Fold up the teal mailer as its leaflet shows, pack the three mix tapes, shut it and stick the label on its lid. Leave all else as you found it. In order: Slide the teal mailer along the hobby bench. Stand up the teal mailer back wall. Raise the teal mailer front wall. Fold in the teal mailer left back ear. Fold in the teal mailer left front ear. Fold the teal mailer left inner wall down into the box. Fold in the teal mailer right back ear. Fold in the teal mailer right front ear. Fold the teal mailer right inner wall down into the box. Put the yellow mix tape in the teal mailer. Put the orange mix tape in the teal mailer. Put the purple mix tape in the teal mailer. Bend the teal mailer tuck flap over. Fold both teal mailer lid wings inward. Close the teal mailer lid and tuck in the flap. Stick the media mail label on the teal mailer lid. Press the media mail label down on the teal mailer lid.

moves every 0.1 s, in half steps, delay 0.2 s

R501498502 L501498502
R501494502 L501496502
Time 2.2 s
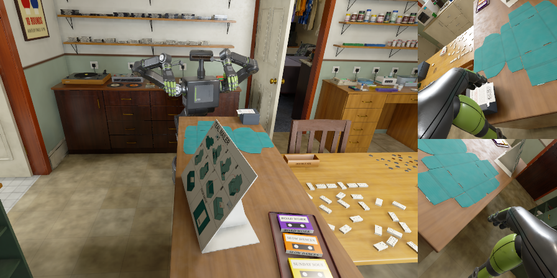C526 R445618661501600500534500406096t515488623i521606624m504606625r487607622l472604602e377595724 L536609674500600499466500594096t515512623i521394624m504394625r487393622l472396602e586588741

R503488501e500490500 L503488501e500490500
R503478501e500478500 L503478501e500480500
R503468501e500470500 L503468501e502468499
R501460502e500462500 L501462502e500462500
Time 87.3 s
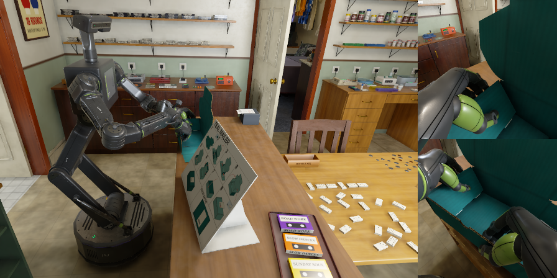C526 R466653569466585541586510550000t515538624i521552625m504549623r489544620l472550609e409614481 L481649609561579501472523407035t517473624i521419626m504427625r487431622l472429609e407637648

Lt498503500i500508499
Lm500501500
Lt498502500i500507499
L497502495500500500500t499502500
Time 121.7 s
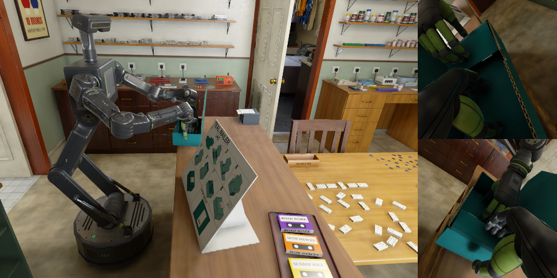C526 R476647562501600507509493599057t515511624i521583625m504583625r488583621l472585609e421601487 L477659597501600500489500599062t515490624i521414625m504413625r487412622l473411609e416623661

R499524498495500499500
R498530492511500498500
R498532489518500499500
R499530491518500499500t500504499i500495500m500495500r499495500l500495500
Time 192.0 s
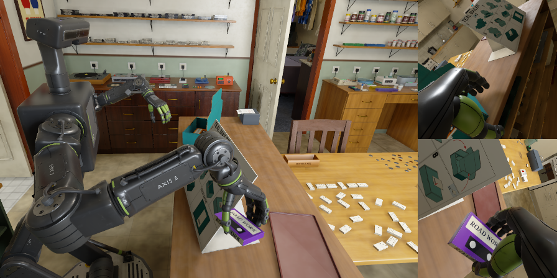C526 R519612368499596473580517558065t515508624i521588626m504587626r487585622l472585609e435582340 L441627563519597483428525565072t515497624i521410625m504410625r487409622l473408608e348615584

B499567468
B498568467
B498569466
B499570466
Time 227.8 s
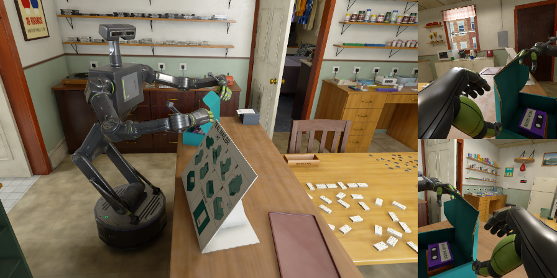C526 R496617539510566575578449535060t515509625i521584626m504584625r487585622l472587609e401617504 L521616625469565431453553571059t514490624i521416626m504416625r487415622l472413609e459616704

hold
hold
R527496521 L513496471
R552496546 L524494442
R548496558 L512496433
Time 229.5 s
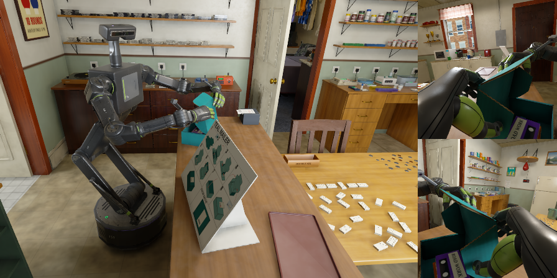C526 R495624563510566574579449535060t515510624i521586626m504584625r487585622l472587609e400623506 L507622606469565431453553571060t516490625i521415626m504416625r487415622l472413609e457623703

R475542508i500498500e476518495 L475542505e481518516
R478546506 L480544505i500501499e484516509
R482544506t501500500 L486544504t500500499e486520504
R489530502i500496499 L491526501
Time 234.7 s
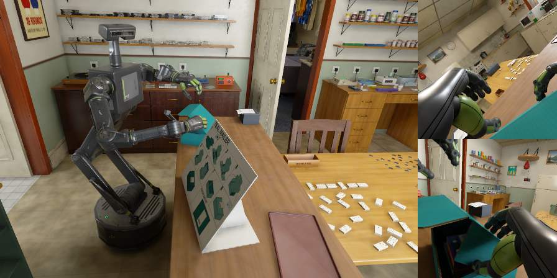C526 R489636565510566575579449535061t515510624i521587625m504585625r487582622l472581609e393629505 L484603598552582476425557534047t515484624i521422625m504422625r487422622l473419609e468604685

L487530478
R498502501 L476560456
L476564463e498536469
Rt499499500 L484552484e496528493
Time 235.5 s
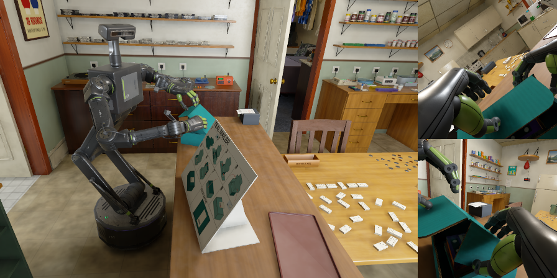C526 R488637565510566575579449535060t516511624i521586625m504585626r487582622l472581609e393629505 L480619591550584477424555535045t515483624i521422625m504423625r487422622l473419609e467612679

R500460453497500499500t499500500m500501500 Lt500502500
R508460463494500501500t500504500i500495500m500496500l500502500
R532468483482502506500t501509500i500496500m500497500 Lt501502500
R553478504469504511500t500505500i500496500m500496500r500496500l500498500 Lt501502500
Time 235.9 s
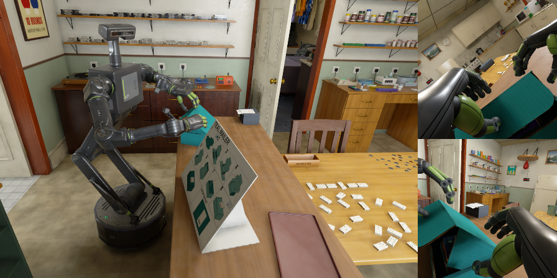C526 R489630556510568573579450536059t515510624i521584625m504584625r487582622l472582609e394625503 L480620591549584477424554535046t515483624i521422625m504423625r487422622l473419609e467613679

R562480515466504513500t500503500i500495500m500495500
R563482516463504512500t500508499i500494499m500497499r500494500l500495500
R564484514463504512500t500503500i500496500m500495500r500495500l500495500
R561486517467504510500t500503500i500495500m500495500r500494500l500494500
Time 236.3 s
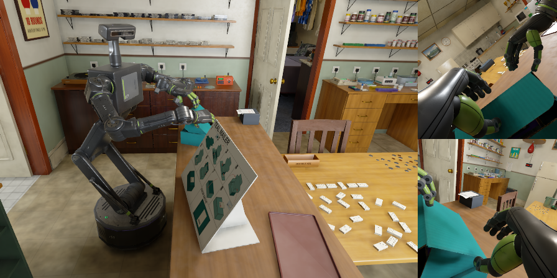C526 R501627556504583555584467544045t515518624i521577625m504578625r487577622l472579609e408613507 L480620591549584477423554535047t516484624i521422625m504423625r487422622l473419609e467613679

R553502538476504507500t500502500r500495500l500495500
R544522562486502504500t500503500i500495500m500495500r500494500l501494500e548478550
R538536580t500503500i500496500m500495500e540498553 Lt499501501
R533542587497500499500t500503500i500496500m500495500r500495500l500495500
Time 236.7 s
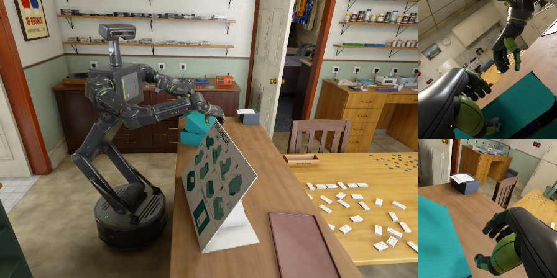C526 R512628562499591540586481547037t515521624i521573625m504573625r487571622l472573609e419605515 L480620591549584477424554535047t516484624i521422625m504423625r487422622l473419609e467613679

R525554578t500504500i500496500m500495500
R516564558i500496500m500496500l500498500
R502574531t500503500i500498500m500499500
R493578511t501514496i499493498m500496498 Lt499501499
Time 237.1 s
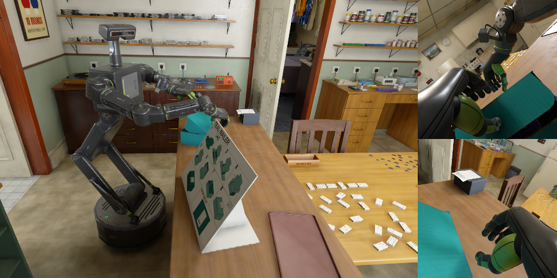C526 R519638578498592538586482547027t515525624i521568625m504567625r487566622l472568609e428607527 L480620591549584477424554535047t516484625i521422625m504423625r487422622l473419609e467613679

R483558503t500504499i500498499m500498499
R479532503t501513497i500493499m500496499
R484512505t500497501i500501501m500501501
Rt501507498i500496499m500498500
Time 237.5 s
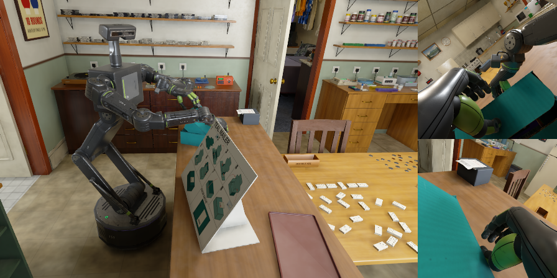C526 R518653581499592539587482547012t515536622i521562624m504563624r487565622l472567609e426616529 L480620591549584477423554535049t515486624i521422625m504423625r487422622l473419609e467613679

Rt500489503i500504501m500502501 Lt500498500
R493506504t500488503
Rt500486504 Lt500497500
Rt501490502
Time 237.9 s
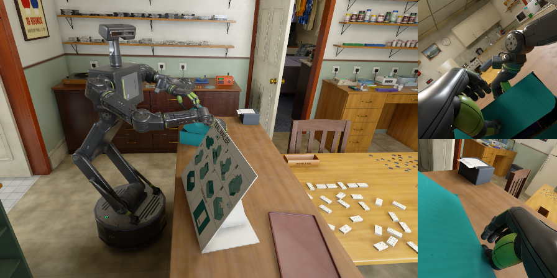C526 R517653581498592538586482547017t514532624i521563625m504564625r487565622l472567609e426616529 L480620591549584477423554535049t514486624i521422625m504423625r487422622l473419609e467613679

Lt501496500
Rt502496500
Rt502498500
Rt502499500 Lt501496500
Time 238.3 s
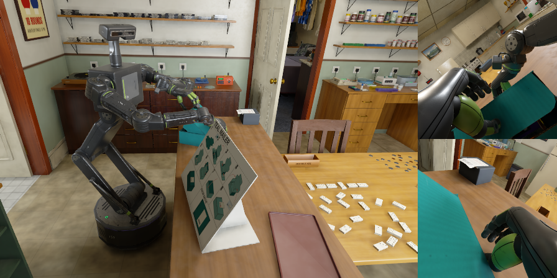C526 R517653581498592538586482547025t514525625i521565625m504565625r487565622l472567609e426616529 L480620591549584477423554535048t514485624i521422625m504423625r487422622l473419609e467613679

Rt502500500
Rt503500500 L500502500500502500500
Rt503501500 L506514499503502505500t502497500
L512526497503500510500
Rt502501500 L516530495505500513500
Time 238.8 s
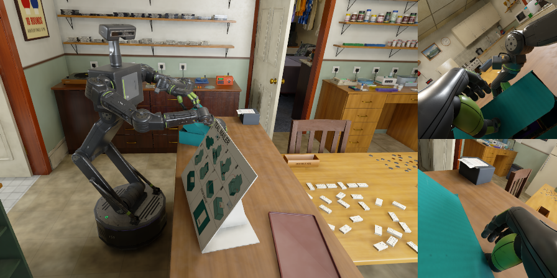C526 R517653581498592538586482547024t515526625i521565625m504565625r487565622l472567609e426616529 L480620591549584477424554535046t514484624i521422625m504423625r487422622l473419609e467613679

L518528494506500515500
Rt501501500 L524528493509500520500t501499501
L525528492510500522500
L514526496505500513500t501498500
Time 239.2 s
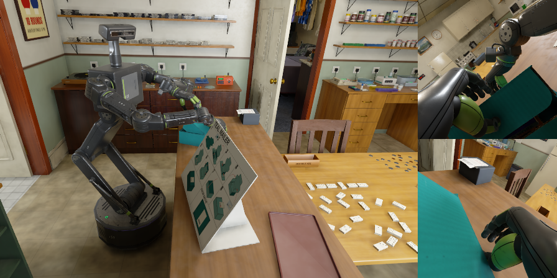C526 R517653581498592538586482547022t515528625i521565625m504565625r487565622l472567609e426616529 L483627590539590482418543538046t515483624i521422625m504423625r487422622l473419609e467614679

Rt501500499 L498526501
L491528505498500497500
L489526504497500495500t500496500e494512510
L487526505t499495500
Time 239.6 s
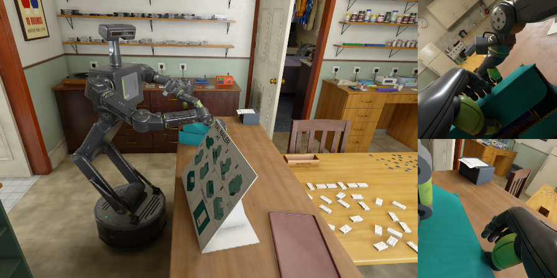C526 R517653581498592538586482547020t515530624i521565625m504565625r487565622l472567609e426616529 L485632589531594485415534540048t516486625i521422625m504422625r487422622l473419609e466616679

Rt501498501 L487524505499500498500t499495499r500505500l500505500
Lt499490499i500504500m500503500l500506500
Rt501498501 L497508502
Rt501498500
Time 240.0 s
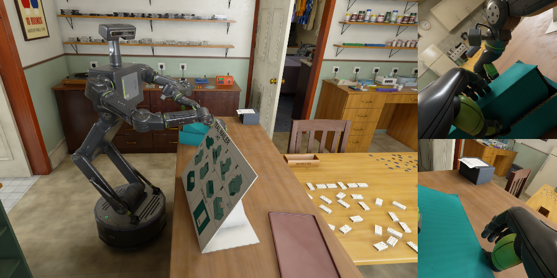C526 R517653581498592538586482547020t515529624i521565625m504565625r487565622l472567609e426616529 L483636590534593483416538539053t516488625i521420625m504420625r487424622l473422609e465618681

hold
R497500502 Lt500493500i500503500
R499484498501504497500 L493506504502500503500t500498500i500501500m500501500
R500466493498504497500t501496500i500503500m500503500r500503500l500502500 L490506506504500507500t500501500i500499500m500499500r500499500l500499500
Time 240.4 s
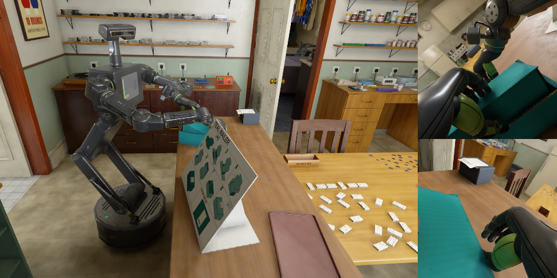C526 R517653581498592538586482547021t515529624i521565625m504565625r487565622l472567609e426616529 L483637590534593483416538539052t516487625i521421626m503420625r487426622l473425609e465618681

R492452479488492495500t501496500 L486504508504502507500t500503500i500497500m500497500r500496500l500496500
R482452469479480496500t500496500i500505500m500505500r500505500l500505500 L484504509504502507500t500501500i500499500m500499500r500498500l500497500
R477454465475476496500t499498500i500503500e506456487 L484504509504502507500t500503500i500498500m500498500r500497500l500496500
R475456466475474496500t499496500i500505500m500505500r500504500l500505500e505456488 L483508507505502509500t499508500i500493500m500493500r500486500l500489500
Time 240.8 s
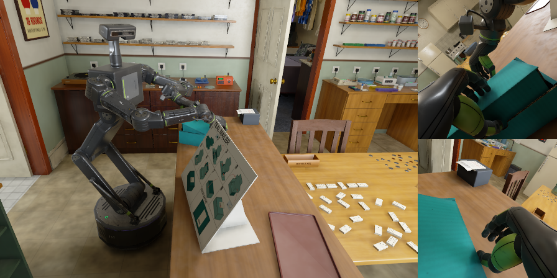C526 R517648579499594535585483549026t516526624i521567625m504567625r487567622l472569609e426613527 L482637591531594485416535541057t516489625i521417626m503417626r487424622l473424609e465618681

R475456466475472496500t499497500i500503500e504456491 L485512506505500509500t499509499i500490499m500491499r501488500l500484498
R475456466473472497500t500495500i500505500m500504500r500505499l500505500e504458495 L485518506503500510500t499507499i500491499m501492499r500487499
R475456466472474496500 L487520505503500510500t500505500i500493500m501493500l500493498
R477462469475476496500t500498500 L490522503505500509500t500504500i500494500m501494500r500494500l500496498
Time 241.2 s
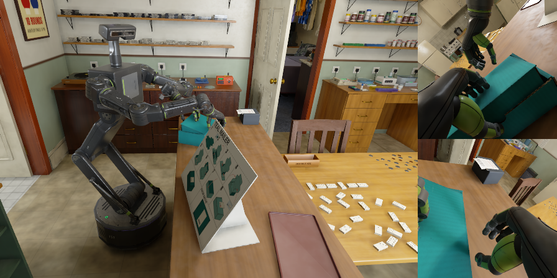C526 R511638569497599514572493569036t515521624i521572625m504573625r487572622l472575609e426601523 L478639593526596487414529542075t515497625i521407625m503407625r488410622l473408608e465619682

R486478480486486499500 L492522502505500509500r500497500
L494520501505500509500
L497512502i500501500m501500501l499497499
L498500501t500498500i500505500m500505501r500503500l499499500
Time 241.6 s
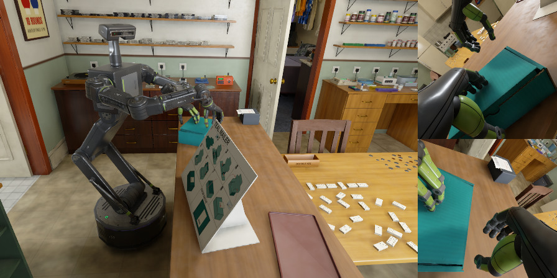C526 R508632564498600499562502579041t515519624i521575625m504575625r487576621l472578609e426597522 L477643593521597490413523543087t515502624i521400625m504399624r487404622l473406607e464620681

L506478499i500506500m500506501
L513456495t500496500i500506500r500505500l500503501
L517444493i500504500m500505500l500502501
L515450494t500499500m500501500e513468490
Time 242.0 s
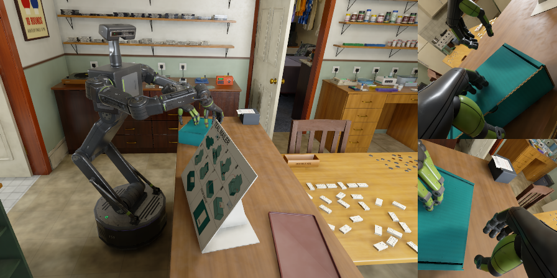C526 R508632564497600499562502579041t515519624i521575625m504575625r487576621l472578609e426597522 L478641593519598491412521543080t515500624i521406625m504404625r487406621l472405607e465618680

L508470498t500492501i500506501m500502500
Lt500499500i500501500m499500500
L498496501m500503500
Li500498500
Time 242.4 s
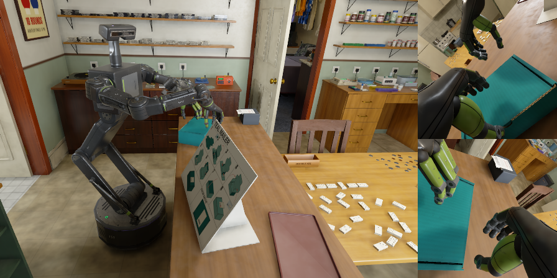C526 R508632564497600499562502579041t515519624i521575625m504575625r487576621l472578609e426597522 L480633592519598491412521543071t515495625i521411625m504407625r487409621l473407608e467614679

hold
Rt500499500i500501500m500501500l500501500 Lt500499500i500502500m500501500r500502500l500501500
R480500493498494501500 L511492523497496495500t500496500i500503500m500501500r500504500l500504501
R455502482495486503500m500501500r500501500 L532478555495488484500t500484500i500509500m500504500r500506500l500504501
R436504475493482504500t500499500i500501500m500501500l500501500 L545470576493482476500t500496500i500505500m500505500r500505500l500505501
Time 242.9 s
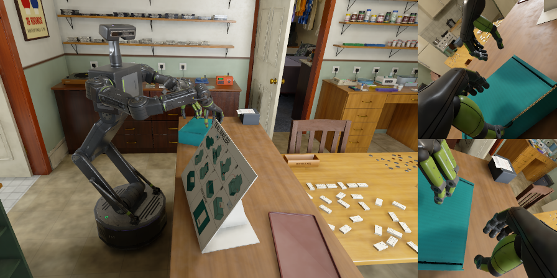C526 R508632564497600499561502579042t515518624i521576625m504575625r487576621l472578609e425597521 L481633592519598491412521543071t515496624i521411625m504409625r487410621l473408608e467614680

R431504473493482504500t500499500m500501500r500501500 L548468581492480475500t500497500i500504500m500505500r500505500l500505501
R433506472492482507500t500498500i500501500m500502500r500502500l500502500 L548468578490480476500t500499500i500504500m500505500r500505500l500506500e483490573
R434506471492482507500i500501500l500501500 L550468577492480475500i500505500m500505500r500505500e480488572
R451504480494486506500 L552476576494482474500t500497500i500505500m500505500r500505500l500504500e474494566
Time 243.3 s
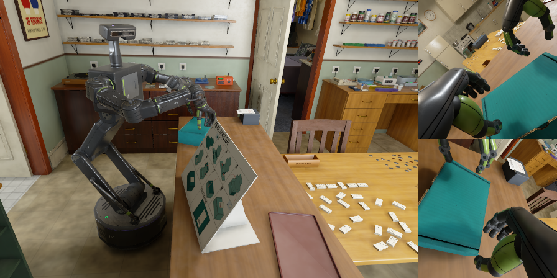C526 R494633558495600493551508586044t515517624i521577625m504576625r487577621l472579609e418599512 L491627608536593489412538530058t515488625i521417625m504415625r487417621l473415609e464612696

R477502493 L554490572496484474500t500497500i500504500m500505500r500505500l500504500e471502561
R494500501 L561508568499484475500t500496500i500503500m500505500l500504500e471504557
R498498501500500500500 L566522565502486476500t500499500i500501500m500501500r500504500l500504500e471508545
L569528562504488475500t500490498i500506499m500503499
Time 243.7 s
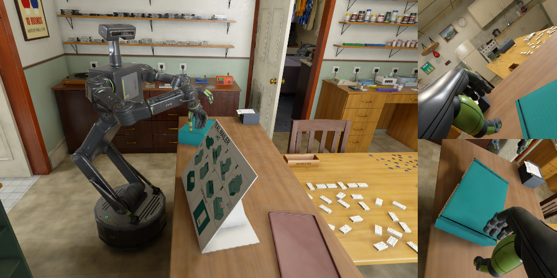C526 R486634554493599490543512589047t515516624i521577625m504578625r487578621l472580609e415599509 L504623624555583491418555517048t515485625i521423625m504421625r487423621l473421609e458612709

L568530560504488475500t500496500i500504500m500505500r500503500l500503500
L566530561504488475500t500497500
L566530561504488475500t500497500i500501500m500501500r500503500l500503500
L567534555504490475500t501487497i500507499m500502499r500502500
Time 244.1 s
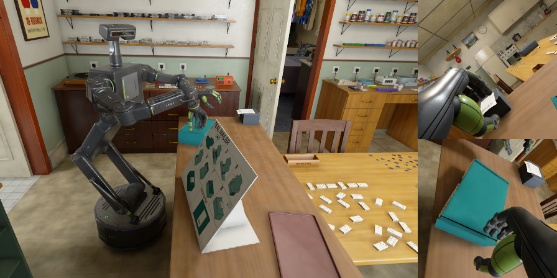C526 R486634554493599490543512589047t515516624i521577625m504578625r487578621l472580609e415599509 L519628636568573498427568511037t515478624i521428625m504425625r487426621l473424609e453614716

L570538547505490474500t500499500i500501500m500501500r500502500l500502500e495518496
L571544535504492472500t500495499i500504500m500503500e504526479
L573552517502496468500t499505502i500498501e510538462
L552546506502500476500t500496500i500503500m500501500
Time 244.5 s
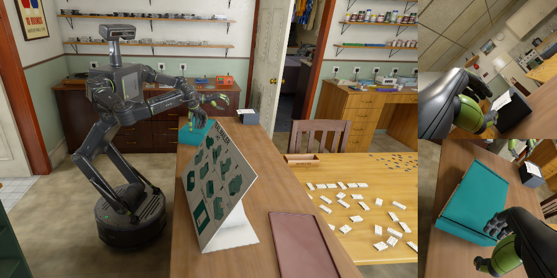C526 R486634554493599490543512589047t515516624i521577625m504578625r487578621l472580609e415599509 L534635648580559506440580508026t516471623i521432625m504428625r488429621l473427609e450618718

L521520499t500504501i500498500m500501500
hold
hold
hold
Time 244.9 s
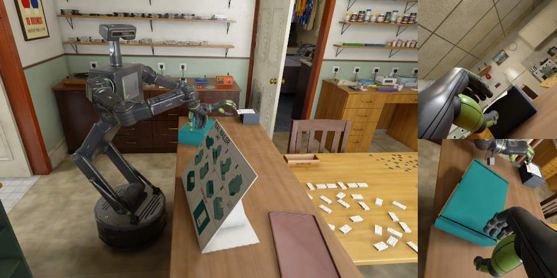C526 R487634554493599490543512589047t515516624i521577625m504578625r487578621l472580609e415599509 L546644650589546508454588509028t515473624i521431625m504430625r488429621l473427609e451624712

hold
R500500500
R500500500 L498496497
hold
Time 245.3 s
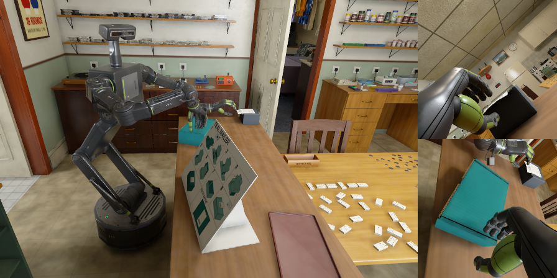C526 R486634554493599490543512589047t515516624i521577625m504578625r487578621l472580609e415599509 L546644651589546508454588508031t515476624i521430625m504430625r488429621l473427609e451624712

hold
L500498500t500499500i500501500r500501500
L518498503t500496499l499502500
L535498505t500492499i500503500m500501500r500502500l499503500
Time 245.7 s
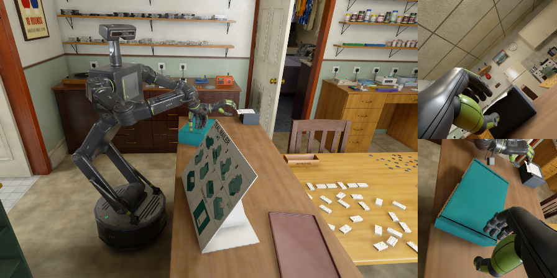C526 R487634554493599490543512589047t515516624i521577625m504578625r487578621l472580609e415599509 L546644650589546508454588508031t515476624i521430625m504430625r488430621l473427609e452624712

L542498505t500499500i500501500m499500500r500502500
L540500504t500496499i500503499m500501500
L524498502t500501500i500501500m500500501
Lt500496499i500502500m500501500
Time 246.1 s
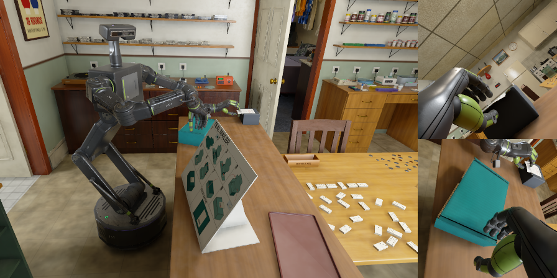C526 R487634554493599490543512589047t515516624i521577625m504578625r487578621l472580609e415599509 L555644651588546508453588508025t515471624i521432625m504431625r488432621l472430609e454624708

Lt500493499i500504500m500502500
R497498499 Lt500501501i500499500m500501500r500505500l500505500
Lt500499500i500502500m500502500r500506500l500506500
Lt500500501i500503500m500505500l500506500
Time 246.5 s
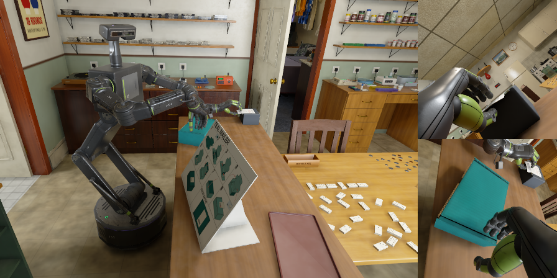C526 R487634554493599490543512589047t515516624i521577625m504578625r487578621l472580609e415599509 L556644651589546508454588508018t515466623i521435625m504432625r488433621l472431609e454624707

Lr500504500l500506500
L497498499i500504500m500505500r500504500l500505500
Lt500498500i500503500m500505500r500504500l500506500
Lt500497500i500504500m500505500r500505500l500506500
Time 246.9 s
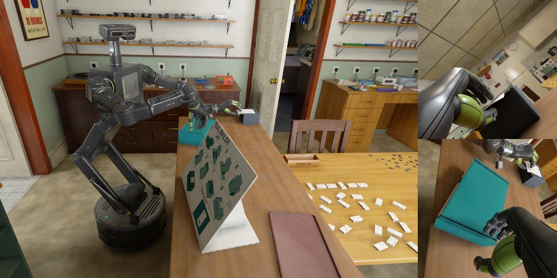C526 R487634554493599490543512589047t515516624i521577625m504578625r487578621l472580609e415599509 L556644651588546508453588508014t515467624i521438625m504437625r488440621l472439609e454624707

Li500504500m500505500r500505500l500506500
Lt499497500i500504500m500505500r500505500
Lt499497500i500504500m500505500r500505500
Lt500496500i500499500m500505500
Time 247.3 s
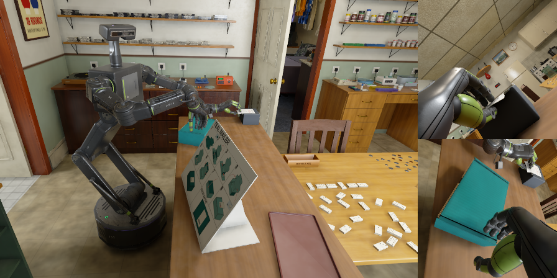C526 R487634554493599490543512589047t515516624i521577625m504578625r487578621l472580609e415599509 L556644651588546508454588508006t515464624i521442625m504443625r488446621l472446609e454624707

Lt500496500m500500499
Lt500495500m500500499
Lt500495500
Lt501497498i500502499m500503499l500501500
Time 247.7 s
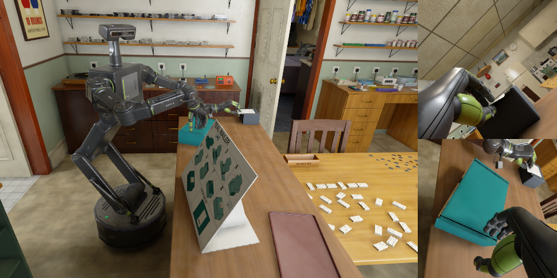C526 R487634554493599490543512589047t515516624i521577625m504578625r487578621l472580609e415599509 L556644651589546508454588508003t515461624i521442625m504444626r488449621l472447609e454624707

Lt502494497i500505498m500505498
Lt501493497i500506498m500506498
hold
Li500504499
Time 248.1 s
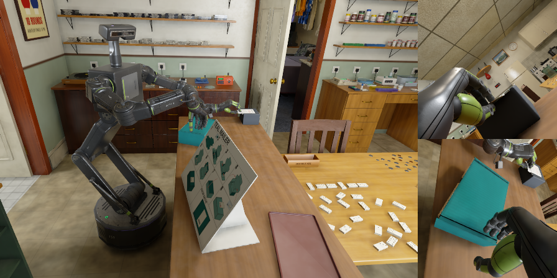C526 R487634554493599490543512589047t515516624i521577625m504578625r487578621l472580609e415599509 L556644651589546508454588508000t515458623i521443625m504445625r488449621l472447609e454624707

hold
L500498500
L504480500500500496500
L510460501499500491500
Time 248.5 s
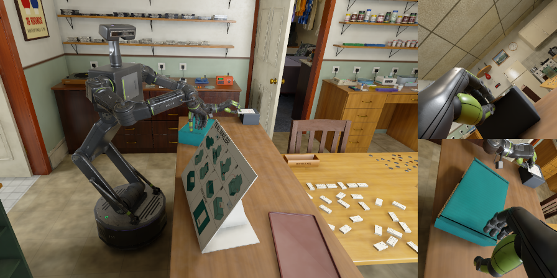C526 R487634554493599490543512589047t515516624i521577625m504578625r487578621l472580609e415599509 L556643651589546508454588508000t515457623i521444625m503446625r488449621l472448609e454624707

L514448501501500490500r500501500e510482497
L515446503501500490500m501504498e511480496
L514444501501500490500e511482496
L512446500502500492500t500493497
